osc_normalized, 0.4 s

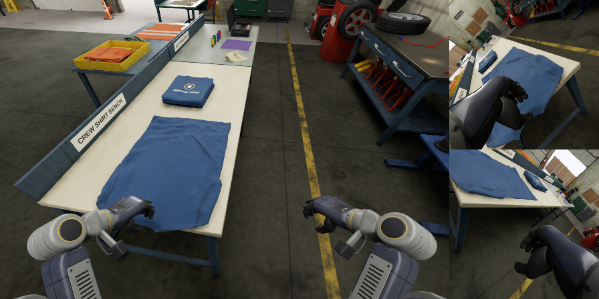R 361 -270 133, 8 4 -100, 90 42 9, 30, tips 15 24 125, 21 69 125, 4 69 125, -13 70 121, -28 72 109. L 359 245 132, 8 -4 -100, -91 41 -8, 30, tips 15 -24 124, 21 -70 125, 4 -70 125, -12 -70 122, -28 -72 109. Base. Head 0 46. Camera 112 1 704, 70 0 -72, 0 -100 0

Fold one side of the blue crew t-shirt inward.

[0.000, 0.002, 0.001, 0.000, 0.000, 0.000, 0.37, 0.000, 0.000, 0.000, 0.000, 0.000, 0.000, 0.000, 0.000, 0.000, 0.000, 0.000, 0.000, 0.000, 0.000, 0.000, 0.000, 0.002, 0.000, 0.000, 0.000, 0.000, 0.37, 0.000, 0.000, 0.000, 0.000, 0.000, 0.000, 0.000, 0.000, 0.000, 0.000, 0.000, 0.000, 0.000, 0.000, 0.000, 0.039, -0.429, 0.297, 0.000, 0.000]
